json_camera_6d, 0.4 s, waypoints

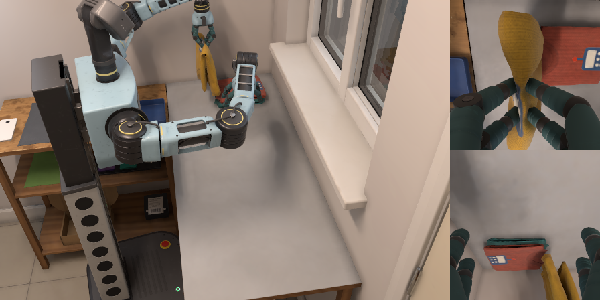R 64 -192 1677, -3 42 91, -99 12 -9, 112, tips 18 -66 131, 19 66 131, -19 66 131, -19 -66 131. L -84 -433 1828, 3 77 64, 99 -13 10, 1, tips 18 6 131, 19 -12 132, -19 -9 132, -19 9 131. Base. Camera 1119, -3 -76 -65
{"right": {"position": [0.064, -0.192, 1.677], "rotation": [0.144, 0.899, -0.414, -0.989, 0.118, -0.087], "gripper": 0.112, "thumb": [0.018, -0.066, 0.131], "index": [0.019, 0.066, 0.131], "middle": [-0.019, 0.066, 0.131], "ring": [-0.019, -0.066, 0.131]}, "left": {"position": [-0.084, -0.433, 1.828], "rotation": [-0.159, -0.630, 0.760, 0.987, -0.127, 0.102], "gripper": 0.001, "thumb": [0.018, 0.006, 0.131], "index": [0.019, -0.012, 0.132], "middle": [-0.019, -0.009, 0.132], "ring": [-0.019, 0.009, 0.131]}, "base": [0.000, 0.000, 0.000]}

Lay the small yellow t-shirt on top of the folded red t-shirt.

{"right": {"position": [0.064, -0.192, 1.677], "rotation": [0.144, 0.899, -0.415, -0.989, 0.118, -0.087], "gripper": 0.112, "thumb": [0.018, -0.066, 0.131], "index": [0.019, 0.066, 0.131], "middle": [-0.019, 0.066, 0.131], "ring": [-0.019, -0.066, 0.131]}, "left": {"position": [-0.083, -0.422, 1.831], "rotation": [-0.159, -0.631, 0.759, 0.987, -0.109, 0.117], "gripper": 0.000, "thumb": [0.018, -0.020, 0.114], "index": [0.019, 0.028, 0.104], "middle": [-0.019, 0.029, 0.104], "ring": [-0.019, -0.029, 0.103]}, "base": [0.000, 0.000, 0.000]}
